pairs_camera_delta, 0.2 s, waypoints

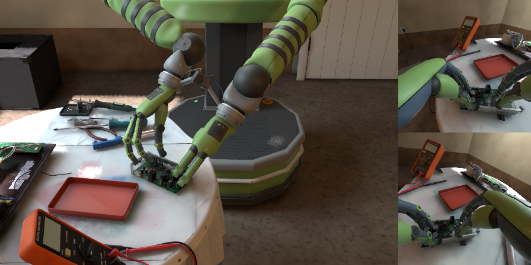R -95 45 984, 8 95 29, -90 19 -38, 37, tips 15 32 146, 23 72 145, 6 97 153. L -36 85 948, -48 66 58, 28 -51 82, 27, tips 15 -19 147, 23 -58 145, 6 -65 142. Camera 604, -2 -85 -52

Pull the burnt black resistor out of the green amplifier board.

R: position x=-2 y=+2 z=+1 rotation rx=+0.4 ry=-0.6 rz=+1.4 grip=-6 thumb thumb_x=+6 thumb_y=+16 thumb_z=-1 index index_x=+0 index_y=-2 index_z=-1 middle middle_x=-6 middle_y=+24 middle_z=-4 | L: position x=-2 y=+5 z=+4 rotation rx=-0.6 ry=+0.7 rz=-0.9 grip=-14 thumb thumb_x=+2 thumb_y=-27 thumb_z=-1 index index_x=-4 index_y=+21 index_z=-10 middle middle_x=+0 middle_y=+6 middle_z=-2
